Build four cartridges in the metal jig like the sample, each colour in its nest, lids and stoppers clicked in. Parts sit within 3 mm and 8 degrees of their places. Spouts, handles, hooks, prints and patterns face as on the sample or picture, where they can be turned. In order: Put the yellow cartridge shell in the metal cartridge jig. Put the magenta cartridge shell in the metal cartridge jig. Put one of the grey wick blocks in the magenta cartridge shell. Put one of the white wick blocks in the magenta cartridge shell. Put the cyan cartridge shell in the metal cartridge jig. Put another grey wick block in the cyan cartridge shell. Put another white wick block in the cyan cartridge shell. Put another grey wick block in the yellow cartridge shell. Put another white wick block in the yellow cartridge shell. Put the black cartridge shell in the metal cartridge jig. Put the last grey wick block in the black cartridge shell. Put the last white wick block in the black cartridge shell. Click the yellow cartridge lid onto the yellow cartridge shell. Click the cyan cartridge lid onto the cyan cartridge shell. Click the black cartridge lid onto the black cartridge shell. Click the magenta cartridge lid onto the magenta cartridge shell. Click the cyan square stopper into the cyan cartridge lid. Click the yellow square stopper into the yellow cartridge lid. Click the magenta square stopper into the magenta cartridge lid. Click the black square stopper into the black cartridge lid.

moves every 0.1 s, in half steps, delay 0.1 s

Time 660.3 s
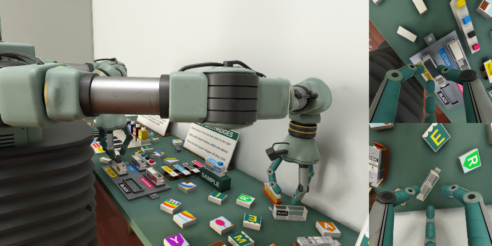C514 R571579400500600500504500600045t500470647i526515647m474515647e516514354 L449579451506599509583489554025t500520647i518490647m482489646e431522514

L500498503492502503500t500495500i495503500m504502500
L500498503494500505500t500495500i495503500m504502500
L500498503494500505500t500495500i495503500m504502500
L500500503494500505500t500495500i495503500m504502500
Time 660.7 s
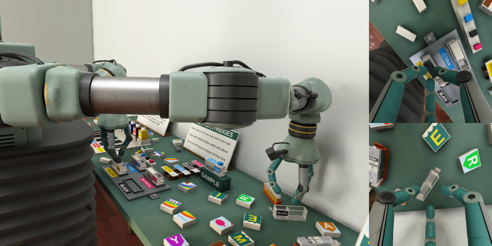C514 R571579400500600500504500600045t500470647i526515647m474515647e516514354 L450579452504600505584493554015t500515647i513493647m485492647e429523516

L500500503494500505500t500495500i495503500m504503500
L500498503494500505500t500495500i495503500m504503500
L500500503494500505500t500495500i495503500m504503500
L500506503t500495500i496503499m505502500
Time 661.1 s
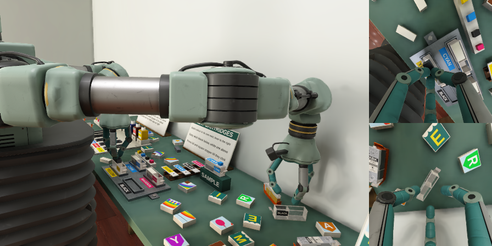C514 R571579400500600500504500600045t500470647i526515647m474515647e516514354 L450580452501600501584499554002t500508647i507496648m490495647e427525517

L498514501m505502500
L498518501m505503500
L497516500t500495497i493504496m505503497
L498510501t500494497i493505496m505503496
